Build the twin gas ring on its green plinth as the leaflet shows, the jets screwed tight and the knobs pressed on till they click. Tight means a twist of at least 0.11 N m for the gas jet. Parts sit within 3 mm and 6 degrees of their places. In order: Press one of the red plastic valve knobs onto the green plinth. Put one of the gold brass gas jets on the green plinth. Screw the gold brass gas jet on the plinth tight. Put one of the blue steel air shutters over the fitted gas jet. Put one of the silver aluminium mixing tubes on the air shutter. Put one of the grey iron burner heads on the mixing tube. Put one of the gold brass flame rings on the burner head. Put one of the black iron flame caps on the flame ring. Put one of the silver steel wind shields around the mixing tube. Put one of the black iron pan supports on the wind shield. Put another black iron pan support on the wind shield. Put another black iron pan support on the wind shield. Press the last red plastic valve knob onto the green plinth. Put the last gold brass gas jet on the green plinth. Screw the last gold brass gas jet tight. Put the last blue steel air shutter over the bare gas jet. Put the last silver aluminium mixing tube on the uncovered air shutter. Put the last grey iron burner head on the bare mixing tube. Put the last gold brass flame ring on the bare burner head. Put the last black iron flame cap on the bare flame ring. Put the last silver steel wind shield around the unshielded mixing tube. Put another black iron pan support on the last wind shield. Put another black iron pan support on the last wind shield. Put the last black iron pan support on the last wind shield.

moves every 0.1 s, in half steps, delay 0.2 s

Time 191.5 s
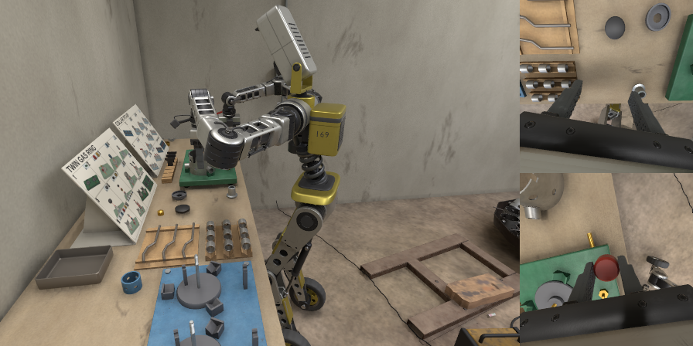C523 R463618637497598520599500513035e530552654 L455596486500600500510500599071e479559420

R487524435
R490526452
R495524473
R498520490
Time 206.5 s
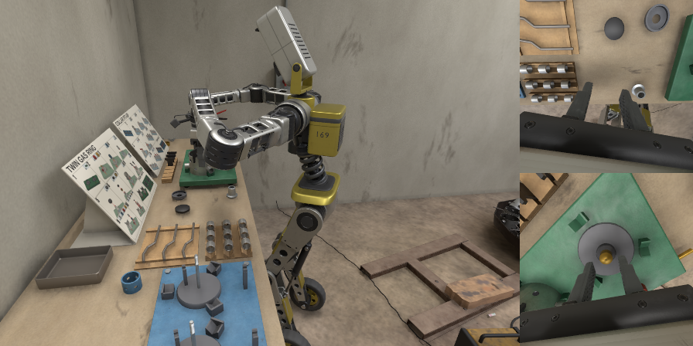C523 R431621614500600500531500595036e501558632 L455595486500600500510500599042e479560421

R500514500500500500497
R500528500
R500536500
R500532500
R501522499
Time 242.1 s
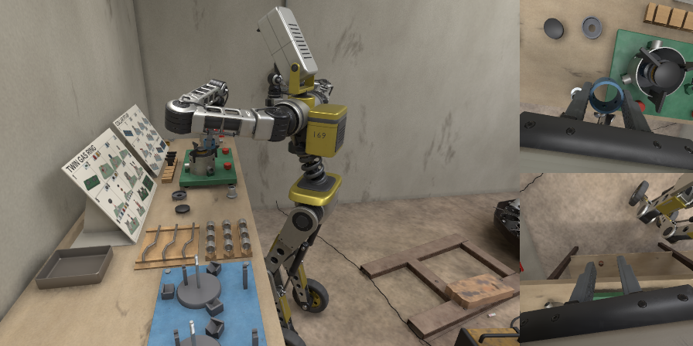C523 R525595633500600500530500404032e589556656 L452593535479598498494500600044e443550465

B500500428
B500500424
B500500421
B500500419
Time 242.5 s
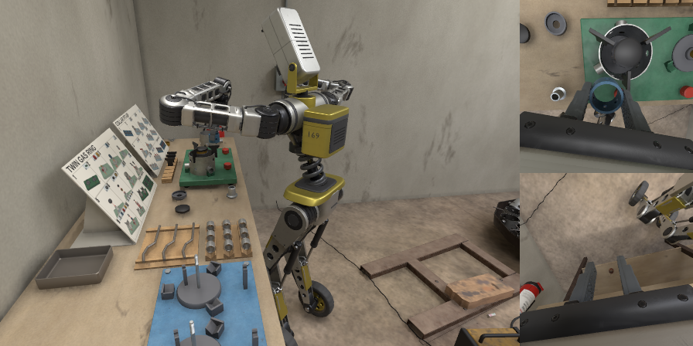C523 R546595636500600500510500400032e613556646 L455593555480598502514500599044e433550488

B500500419
B500500420
B500500422
B500500426
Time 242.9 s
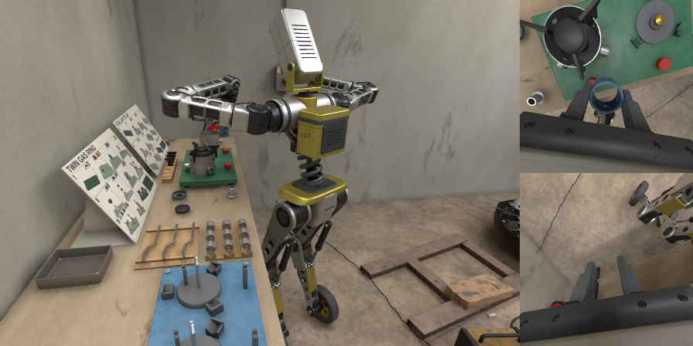C523 R572596634500600500485500401032e639556628 L463593577481598507537500593044e426550517

B500500431
B500500437
B500500444
B500500452
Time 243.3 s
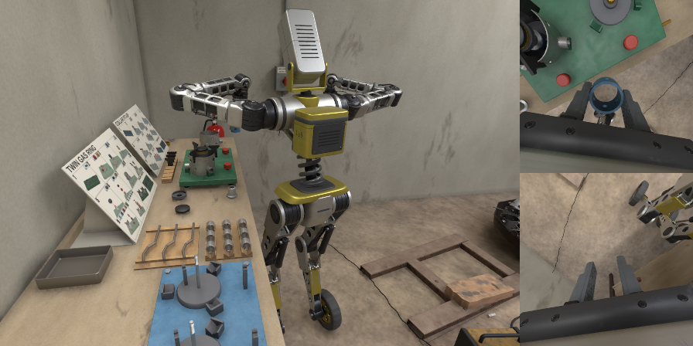C523 R594596627500600500464500407032e658556606 L476593595483598511557500582044e426550545

L499500499 B500500461
B500500470
R499500501 B500500480
B500500490
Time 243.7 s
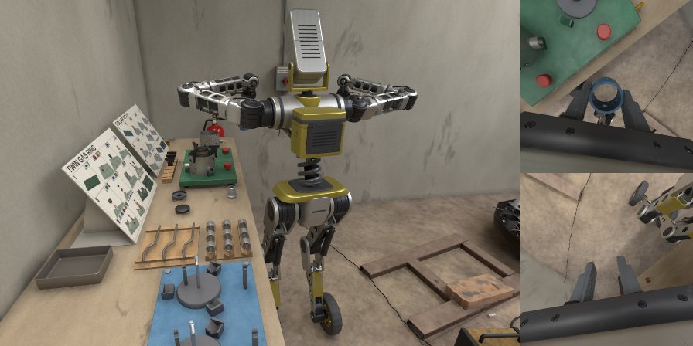C523 R607596621500600500452500412032e668556589 L485593605484598514567500574044e430550564

R499500501 L499500499 B503500498
B511500500
B521500500
B530500500
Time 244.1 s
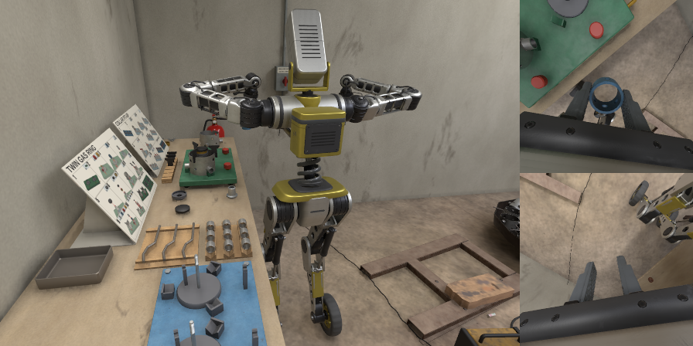C523 R609595620500600500450500414032e670556585 L487593607485598514569500572044e431550568

B539500500
B547500500
B554500499
B559500499
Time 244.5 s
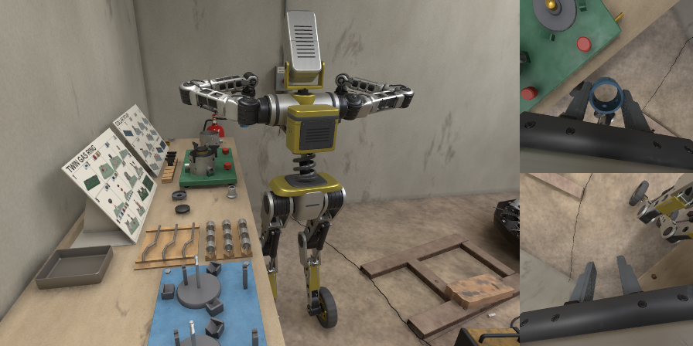C523 R606595633500600500450500414032e667556597 L483593620485598514569500572044e428550580

B564500500
B567500500
B569500500
B569500499
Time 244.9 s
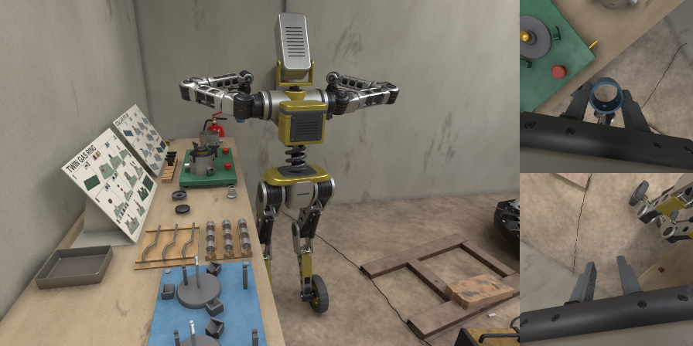C523 R599595659500600500450500414032e662556621 L477593646485598514569500572044e422550604

B568500500
B566500500
B562500500
B556500499
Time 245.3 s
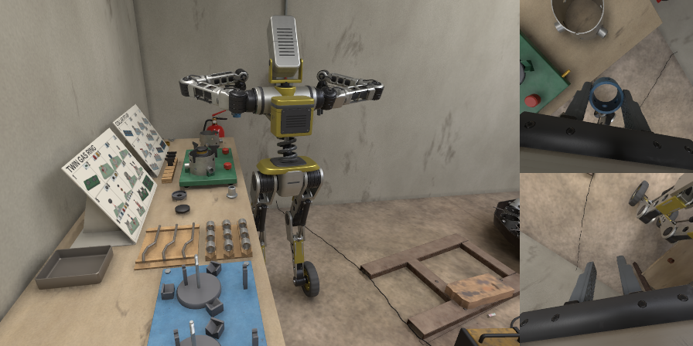C523 R593596688500600500450500414032e655556650 L470593675485598514569500572044e415550633

B550500499
B543500500
B535500500
B525500500
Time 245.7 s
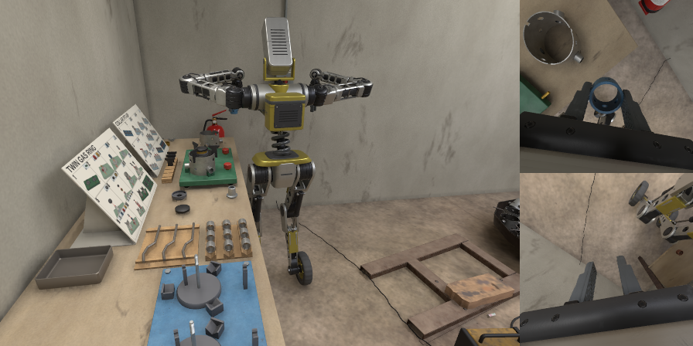C523 R587596711500600500449500414032e649556674 L465593698485598514569500572044e409550658

B515500500
B506500501
B501500503
B500500509
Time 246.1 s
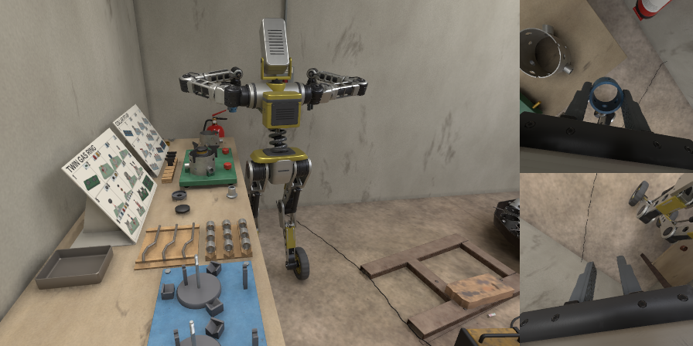C523 R585596720500600500449500414032e646556685 L463593708485598514569500572044e407550669

B500500516
B500500523
B500500529
R499500499 B501500535
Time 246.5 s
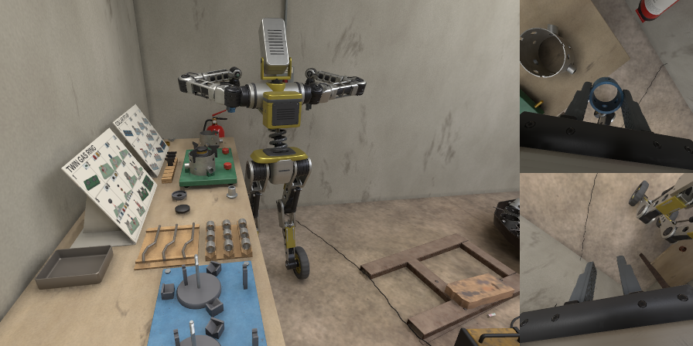C523 R583596722500600500452500412032e645556688 L461593706484598514568500574044e406550666

B501500542
R499500501 B500500548
L499498499 B500500553
B500500558
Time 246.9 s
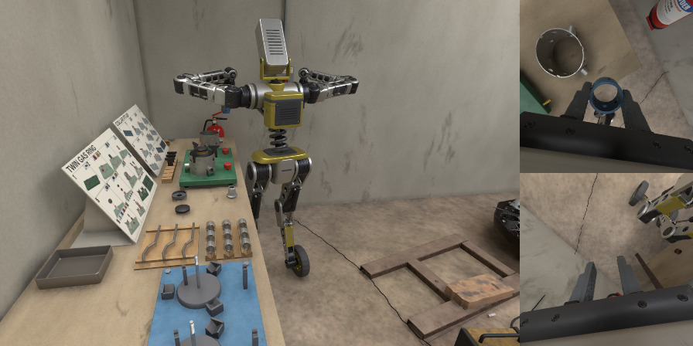C523 R571596728500600500463500407032e638556701 L452593697483598512558500581044e403550654

B500500563
R499500501500498500500 L500500500 B500500567
R499500499 B500500571
B500500575
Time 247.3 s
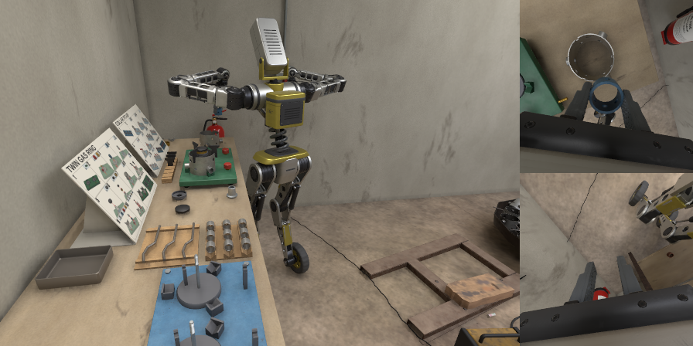C523 R553596734500600500480500402032e625556719 L442593683481598509543500590044e401550632

B500500578
B500500580
L500500497500498500500 B500500582
B500500584
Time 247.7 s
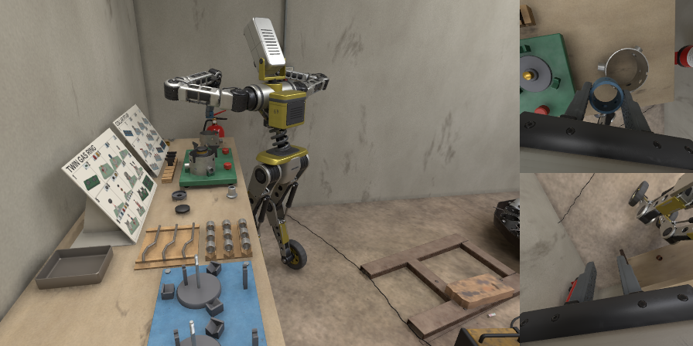C523 R529596738501600500503500400032e603556738 L432593662480598504521500598044e404550604

B500500585
B500500586
B500500586
B500500585
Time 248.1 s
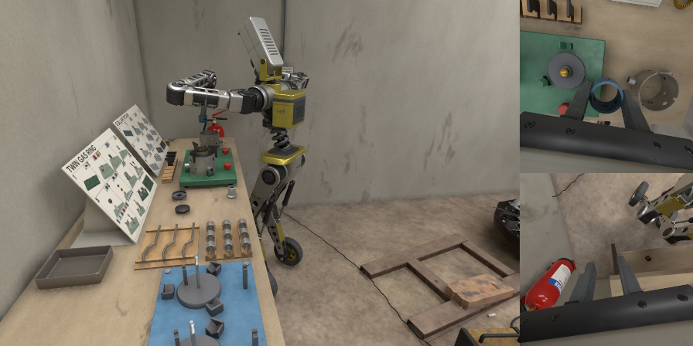C523 R502596735501600500528500404032e574556754 L428593637479598499495500600044e415550574

B500500584
B500500583
B500500580
B500500577
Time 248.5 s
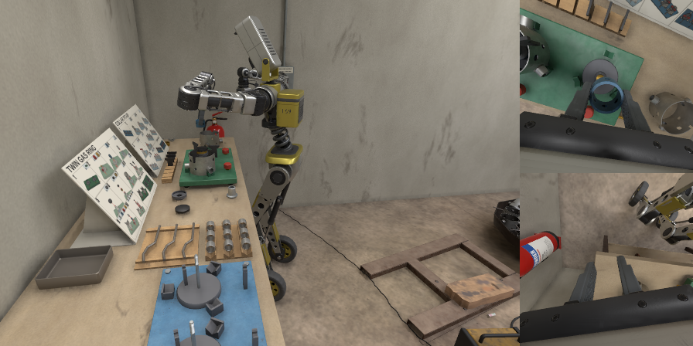C523 R477596725501600500552500414032e541556762 L429593612480598494470500595044e433550547

B500500575
L499498501 B500500571
B500500567
B500500562
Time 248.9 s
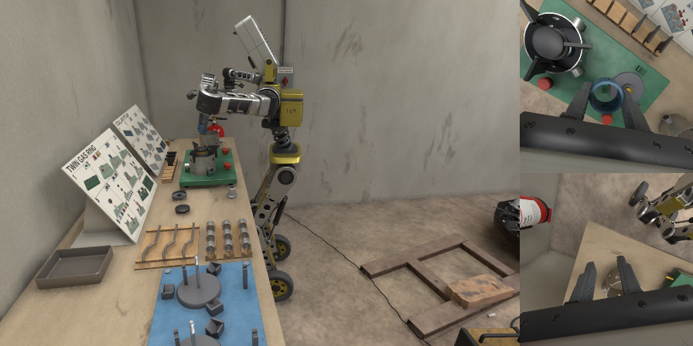C523 R457596712501600500570500429032e510556762 L436593590482598489449500586044e455550528

B500500558
B500500553
B500500547
B500500541
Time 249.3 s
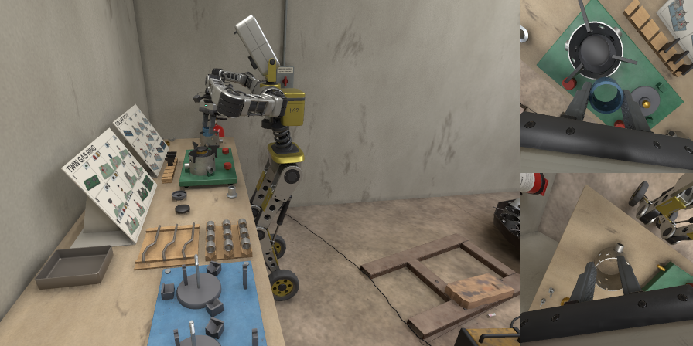C523 R443596698500600500582500443032e486556756 L445593575485598486434500575044e476550516

L500500503 B500500535
R500500503 B500500529
L500500500500502500500 B500500522
L500500500 B500500515
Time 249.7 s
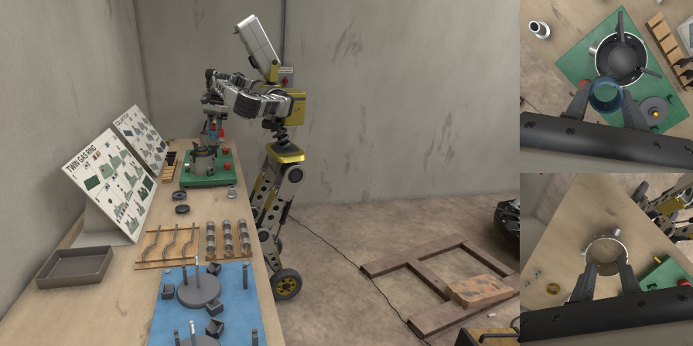C523 R436596687500600500588500453032e470556750 L452593566486598484426500567044e491550511

L499498501 B500500509
hold
hold
hold
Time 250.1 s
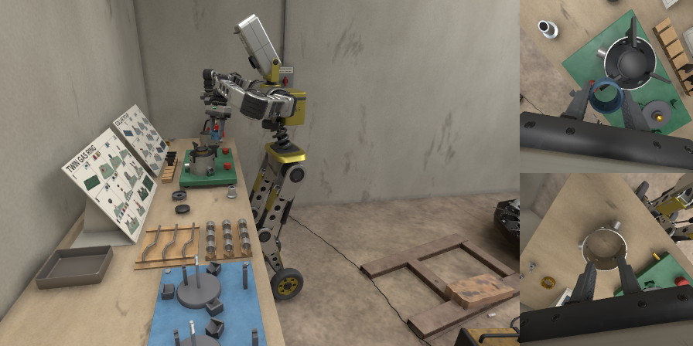C523 R434596684500600500590500456032e465556747 L455593563487598484423500564044e497550509

hold
L493506513500502500500
L485512530500506500500
L474522550500516500500
L468528566500526500500
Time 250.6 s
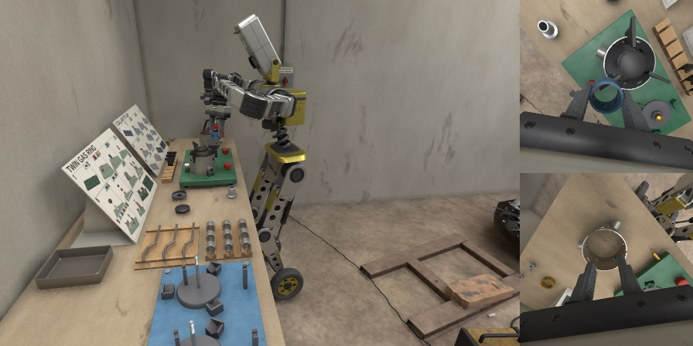C523 R434595684500600500590500456032e465556747 L454593564487598484424500565044e496550510

L461534579500534500500
L457536589500538500500
L456538593501540501500
L457540592501542501500
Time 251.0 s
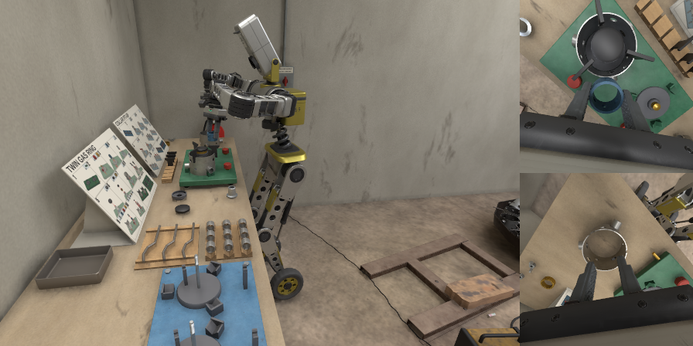C523 R434596684500600500590500456032e464556747 L448599577485598486436501577044e483552518

L456542590501542501500
L457544589501540501500
L460548583501538501500
L464550573501534501500
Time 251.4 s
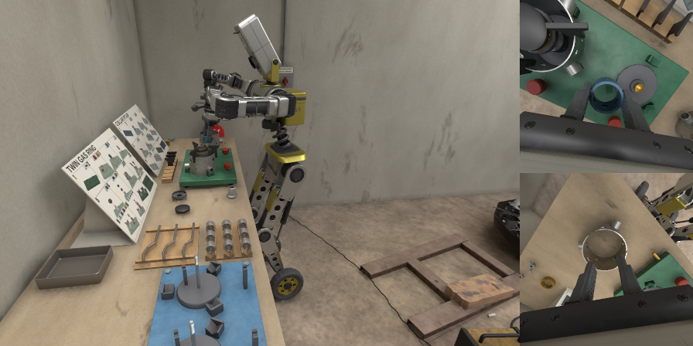C523 R434596684500600500590500456032e464556747 L439608597481598492462501593044e470557533

L474552550501522501500
L487552526500510500500
L495542509
L500528503
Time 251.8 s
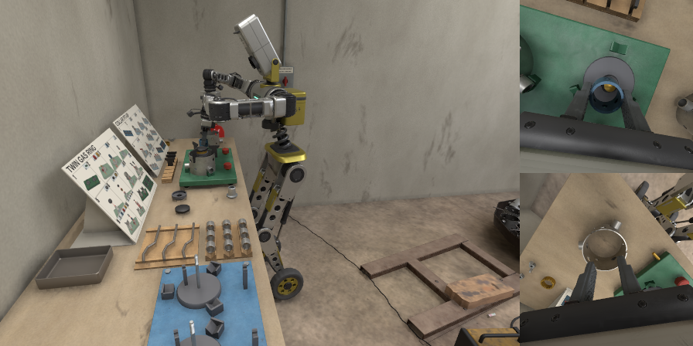C523 R434596684500600500590500456032e464556747 L431619612480598497485500599044e463563545

L500512500
L500504500
L500500500
hold
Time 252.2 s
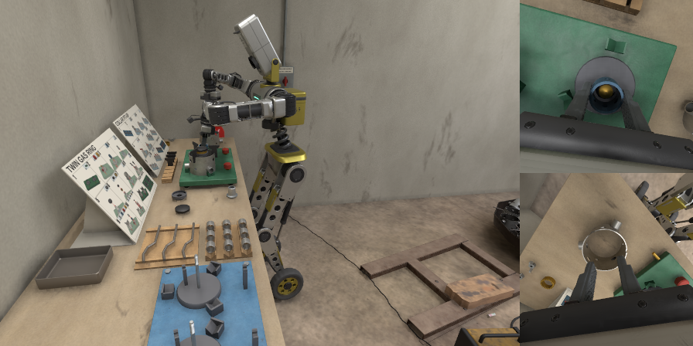C523 R434596684500600500590500456032e464556747 L431625614480598497486500599044e462566546

hold
L500502500
L500504500
L500508500
L500510500
L500510500
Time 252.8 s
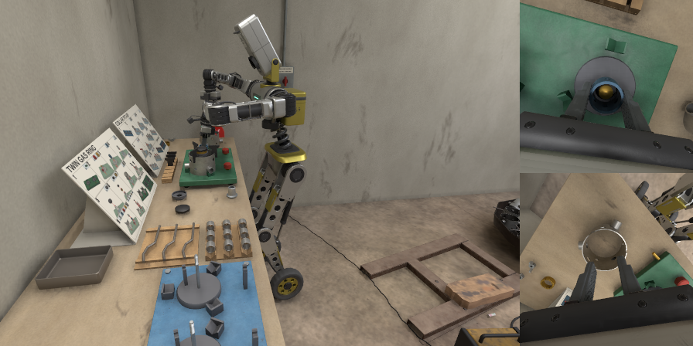C523 R434596684500600500590500456032e464556747 L431626614480598497486500599044e462566546

L500510500
L500510500
L500508500
L500500500
